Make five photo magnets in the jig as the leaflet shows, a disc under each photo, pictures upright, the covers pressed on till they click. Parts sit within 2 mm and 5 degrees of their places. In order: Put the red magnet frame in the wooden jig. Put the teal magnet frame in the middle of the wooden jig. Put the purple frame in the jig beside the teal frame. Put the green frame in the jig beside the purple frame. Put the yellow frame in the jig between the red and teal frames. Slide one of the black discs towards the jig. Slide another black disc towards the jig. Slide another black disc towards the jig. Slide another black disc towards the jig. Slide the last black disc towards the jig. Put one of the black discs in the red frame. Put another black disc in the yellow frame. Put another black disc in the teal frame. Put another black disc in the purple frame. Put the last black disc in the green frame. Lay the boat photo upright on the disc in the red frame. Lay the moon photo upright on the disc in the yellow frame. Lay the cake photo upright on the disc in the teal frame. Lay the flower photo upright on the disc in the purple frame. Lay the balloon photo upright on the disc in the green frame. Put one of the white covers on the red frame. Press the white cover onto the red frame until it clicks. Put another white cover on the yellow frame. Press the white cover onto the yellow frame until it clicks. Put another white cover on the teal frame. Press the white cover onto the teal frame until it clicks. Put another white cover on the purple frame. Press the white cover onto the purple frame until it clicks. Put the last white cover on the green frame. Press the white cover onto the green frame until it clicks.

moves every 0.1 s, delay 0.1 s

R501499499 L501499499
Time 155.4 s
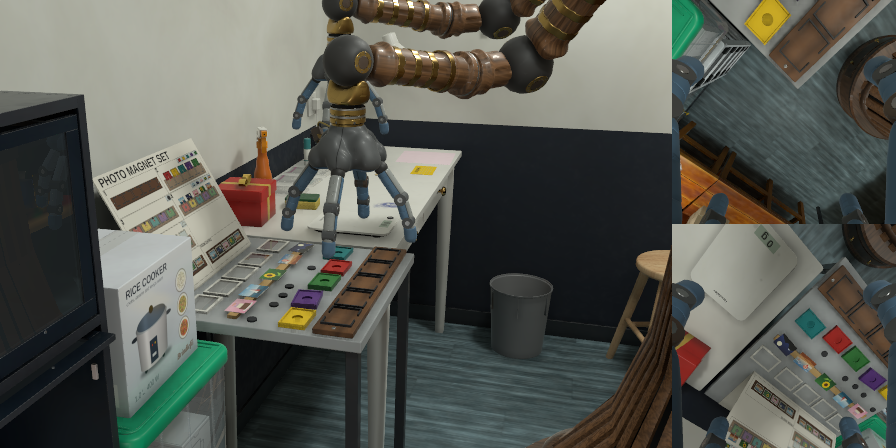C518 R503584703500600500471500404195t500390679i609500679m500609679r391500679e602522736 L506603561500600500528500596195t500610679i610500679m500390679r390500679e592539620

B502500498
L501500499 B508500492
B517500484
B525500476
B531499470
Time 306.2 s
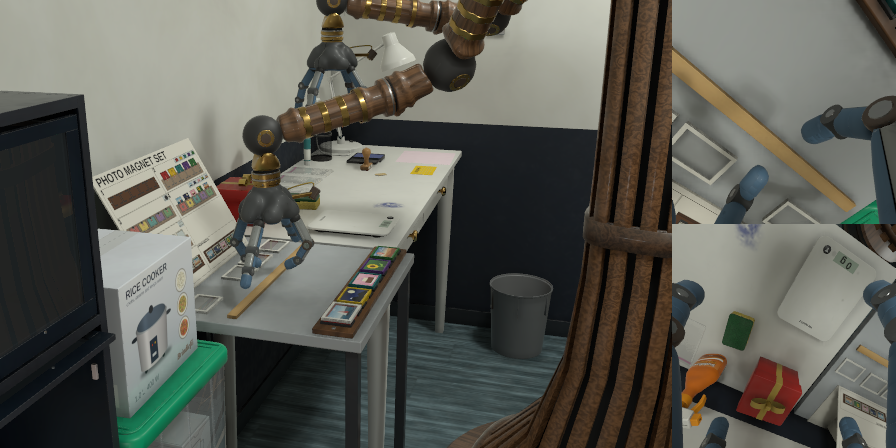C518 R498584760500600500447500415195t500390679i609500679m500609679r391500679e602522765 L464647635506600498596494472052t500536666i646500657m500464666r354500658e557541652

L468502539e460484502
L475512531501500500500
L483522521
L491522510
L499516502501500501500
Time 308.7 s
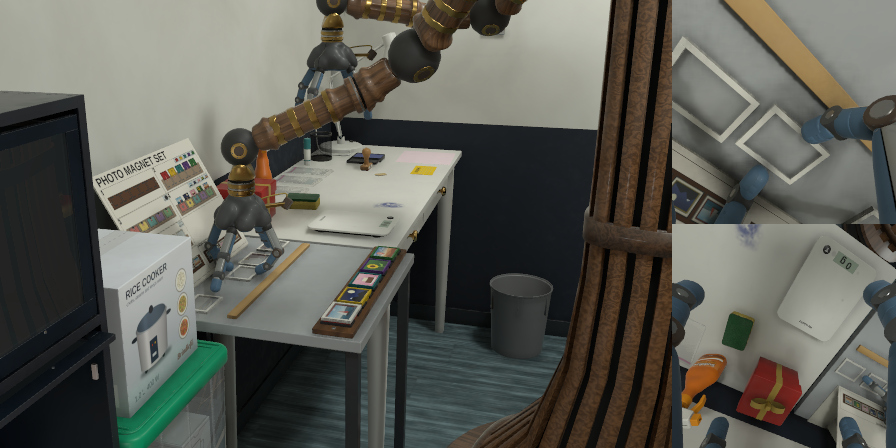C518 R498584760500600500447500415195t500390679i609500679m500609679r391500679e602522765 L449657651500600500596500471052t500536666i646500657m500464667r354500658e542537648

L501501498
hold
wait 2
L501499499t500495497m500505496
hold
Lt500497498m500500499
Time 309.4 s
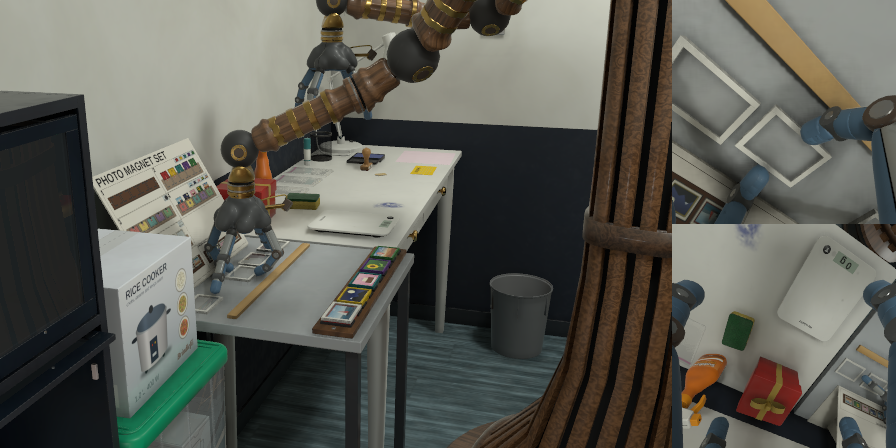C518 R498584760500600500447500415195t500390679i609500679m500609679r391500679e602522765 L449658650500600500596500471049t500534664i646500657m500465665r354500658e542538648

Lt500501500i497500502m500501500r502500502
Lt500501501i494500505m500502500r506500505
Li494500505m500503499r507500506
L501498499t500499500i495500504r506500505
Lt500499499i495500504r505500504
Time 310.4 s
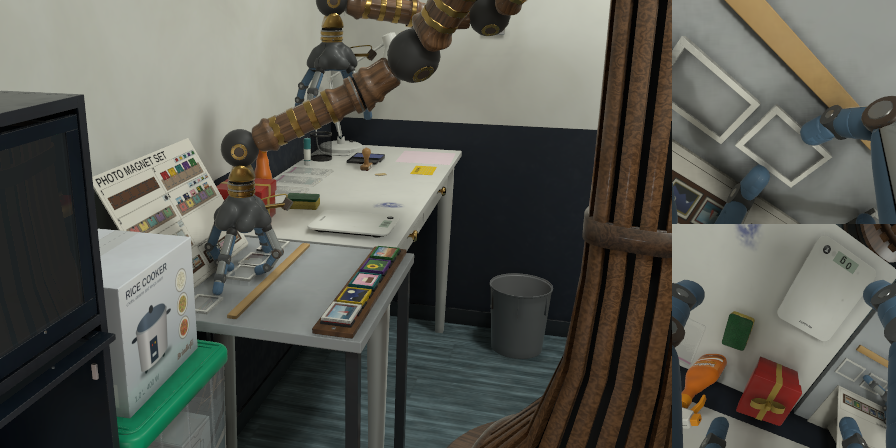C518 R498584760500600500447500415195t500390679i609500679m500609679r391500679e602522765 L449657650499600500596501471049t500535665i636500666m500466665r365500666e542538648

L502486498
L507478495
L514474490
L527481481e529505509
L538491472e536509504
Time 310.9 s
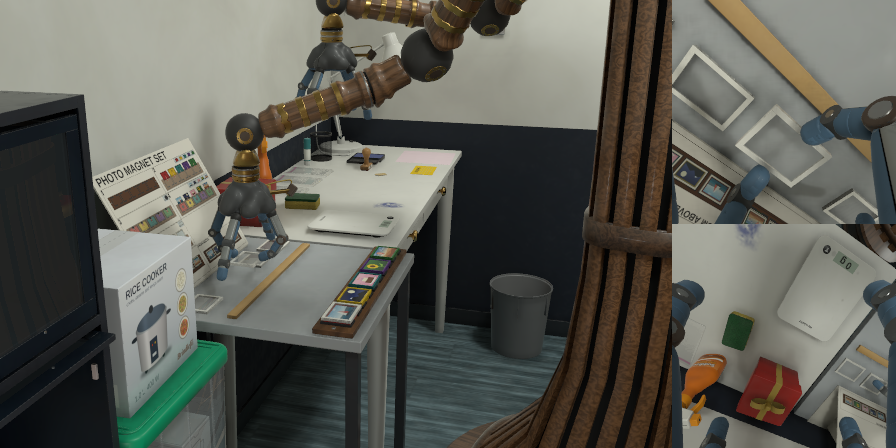C518 R498584760500600500447500415195t500390679i609500679m500609679r391500679e602522765 L455647646499600500596501471049t500535665i635500666m500466665r365500666e554539653

L544497469e538512499
L544499469500500499500e537512496
L544501468e536511495
L544501468e534508496
L544501468
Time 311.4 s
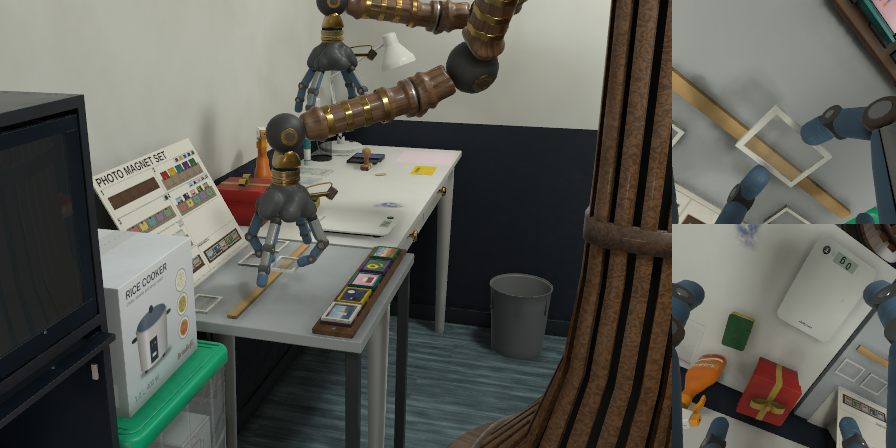C518 R498584760500600500447500415195t500390679i609500679m500609679r391500679e602522765 L479646630498600501596502471049t500535665i635500666m500466665r365500666e577545652

L545501468
L545501468
L544501469
L542502470
L538504473
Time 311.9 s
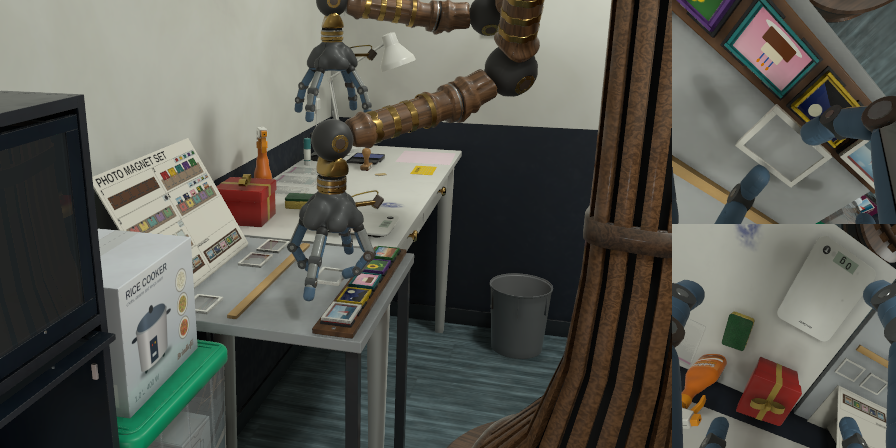C518 R498584760500600500447500415195t500390679i609500679m500609679r391500679e602522765 L502646613498600501596502471049t500535665i635500666m500466665r365500666e596545651

L527508481
L515510489500499499500
L507509494
L502506497
L501502499499500499500
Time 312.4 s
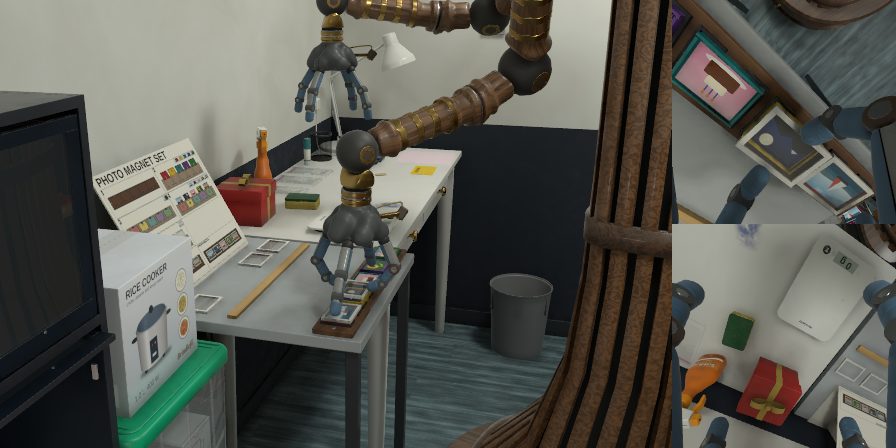C518 R498584760500600500447500415195t500390679i609500679m500609679r391500679e602522764 L510650608499600501596501471049t500535665i635500666m500466665r365500666e599545650

L501500499
hold
hold
L499503499
L498505500
L499505500
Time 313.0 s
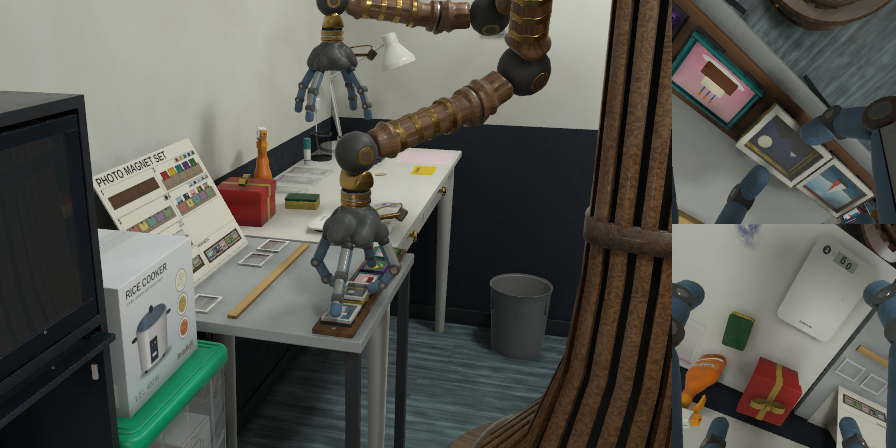C518 R498584760500600500447500415195t500390679i609500679m500609679r391500679e602522765 L510651608500600500596500471049t500535665i635500666m500466665r365500666e599545650

L500503500
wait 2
Lm500501499
Lm500501500
Lt500501501m500500501
L501497499m500499502
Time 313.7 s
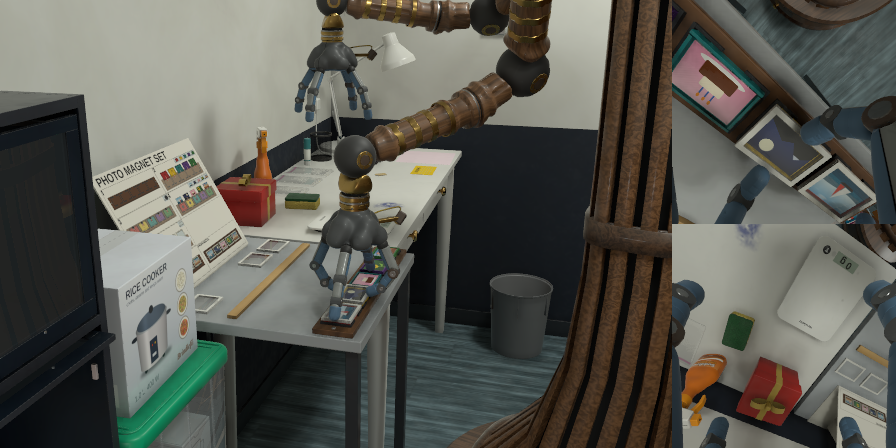C518 R498584760500600500447500415195t500390679i609500679m500609679r391500679e602522765 L510652608500600500596500471049t500535665i635500666m500465665r365500666e599546649

L501495499
L500495499i505500496m500499501r495500496
L500497499i508500494m500499500r492500494
Li508500493r492500494
Lt500501501i506500495r494500495
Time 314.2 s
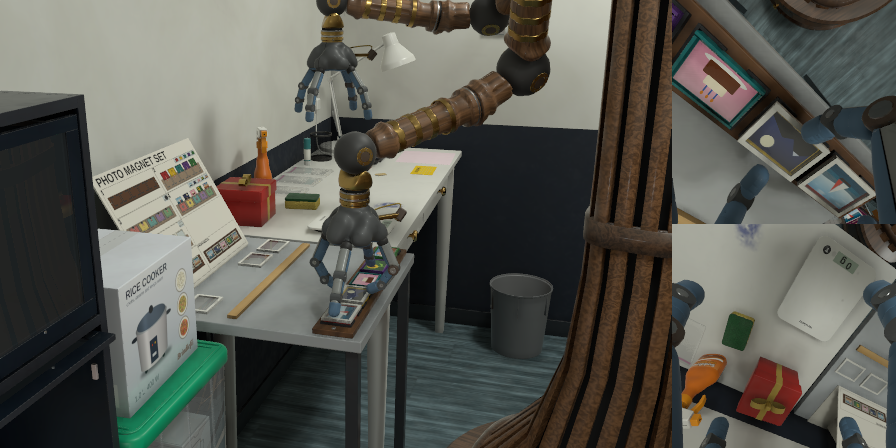C518 R498584760500600500447500415195t500390679i609500679m500609679r391500679e602522765 L510651608500600500596500471052t500536666i642500661m500464667r359500662e599545650

hold
Li505500496r498500498
Lt500498498i503500497m500502496r498500499
Lt500495496m500505496
hold
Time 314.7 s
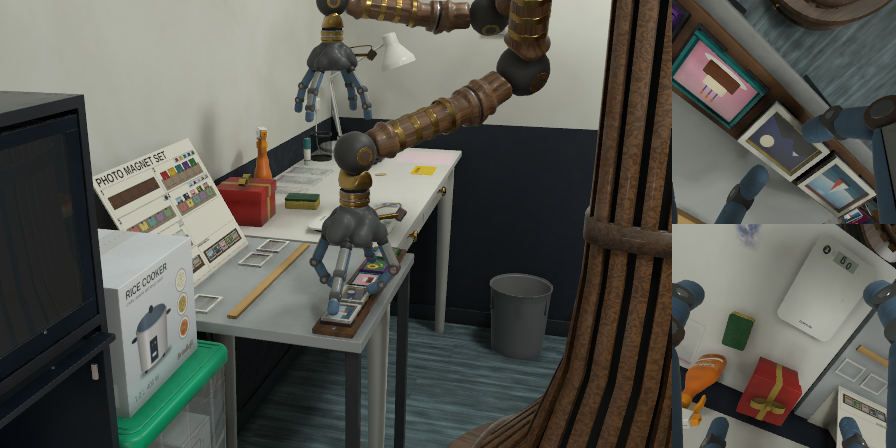C518 R498584760500600500447500415195t500390679i609500679m500609679r391500679e602522765 L510651608500600500596500471050t500535665i645500658m500465664r354500657e599545650

Lm500504499
hold
Lt500499500
Lt500502501i499500501m500502499r501500501
Lt500501501i495500504m500502499r503500503
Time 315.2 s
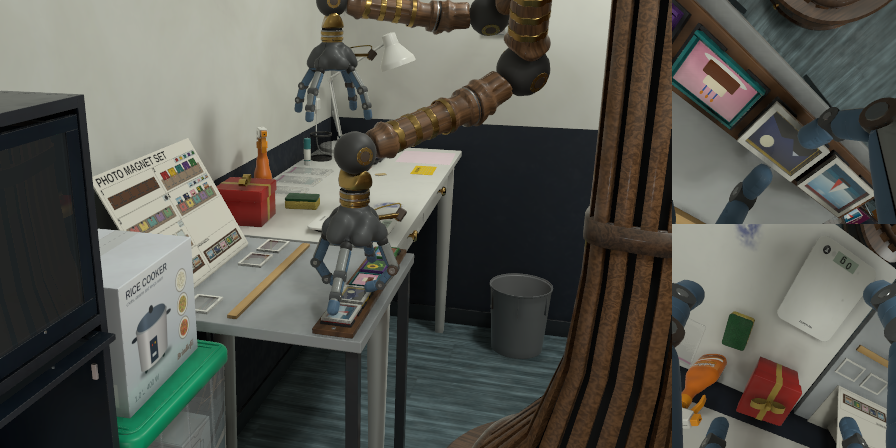C518 R498584760500600500447500415195t500390679i609500679m500609679r391500679e602522765 L510651608500600500596500471042t500532663i646500658m500470662r354500658e599545650

Lt500499500i501500500m500500501r500500499
Lt500500499i499500501m500501500r501500500
Lt500498500i503500498m500499501r498500498
L501503498t500499500
L501506498
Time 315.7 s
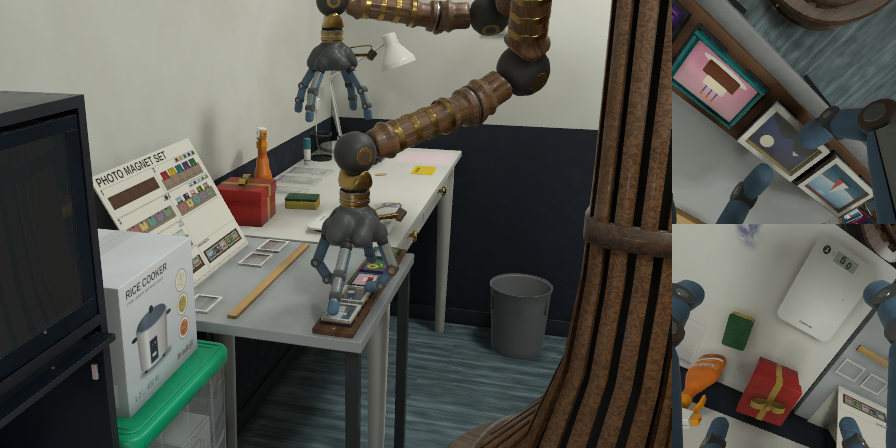C518 R498584760500600500447500415195t500390679i609500679m500609679r391500679e602522765 L510651608500600500596500471041t500531663i646500658m500470663r354500657e599545650

L501508498
L501509499
L500509499
L500511499
L500514499501500500500t500499501i499500501m500501501r502500502
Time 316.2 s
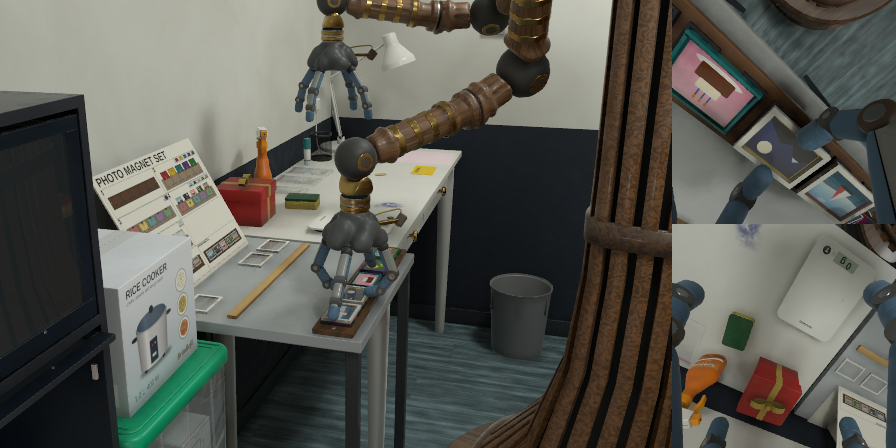C518 R498584760500600500447500415195t500390679i609500679m500609679r391500679e602522764 L510654608500600500596500471041t500531661i646500658m500470661r354500657e598546649

L500516499i497500503m500501501r505500505
L500516500t500499502i496500504r507500506
L500515500i496500503r505500504
hold
Li498500502r503500502
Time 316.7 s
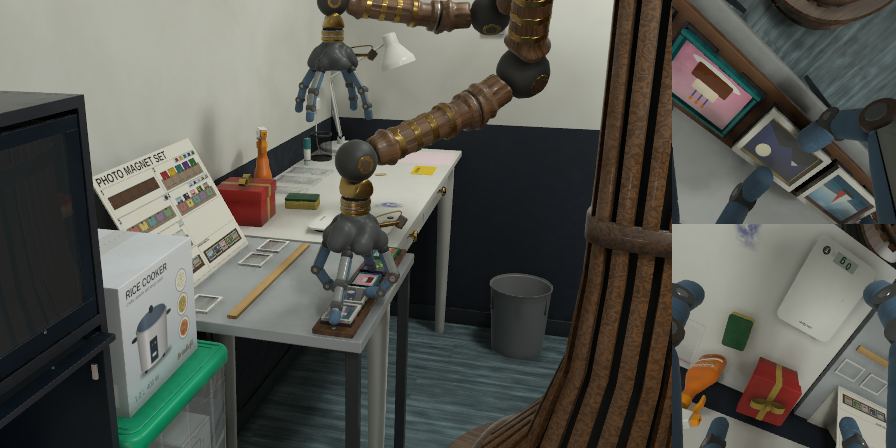C518 R498584760500600500447500415195t500390679i609500679m500609679r391500679e601522764 L510655608500600501596500471039t500530658i640500662m500472658r361500663e598546648

L500513500i502500499r503500502
L500506500t500501503i504500497m500497505r501500500
L498496501t500503506i505500496m500494507r495500496
L491485510499500500500t500505506i504500496m500492507r491500493
L484477521499500499500t500504504i503500497m500492506
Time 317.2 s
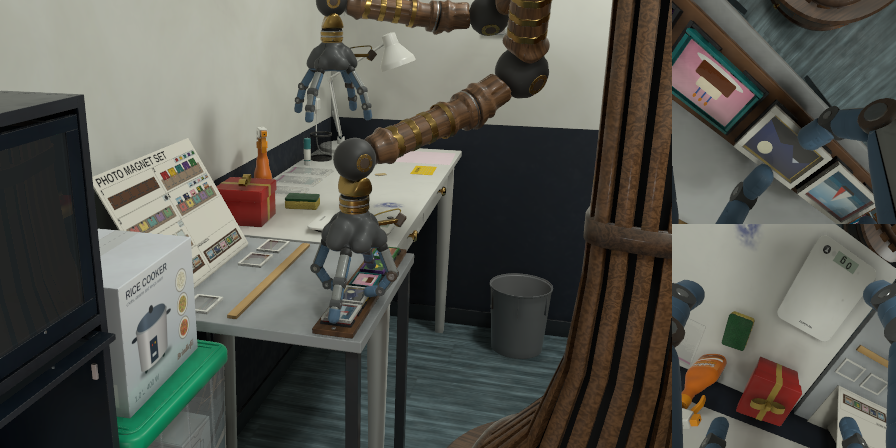C518 R498584760500600500447500415195t500390679i609500679m500609679r391500679e602522764 L508652610500600500596500471046t500533664i644500660m500468664r358500661e597546650

L477481530m500496502
L470492536500500499500t500501500
L467498539
L466500540500500499500
L466500540t500501501
